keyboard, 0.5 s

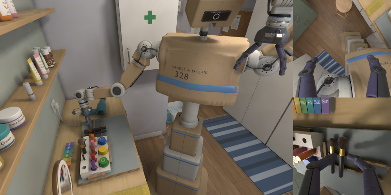R -397 766 821, 15 94 -31, -27 34 90, 24, tips 0 -21 146, 0 20 146. L 417 233 559, 0 100 0, -93 0 38, 126, tips 0 75 146, 0 -74 147. Base. Camera 1620, 0 54 84, 100 1 0

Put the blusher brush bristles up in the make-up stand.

R> d3 f17 s6
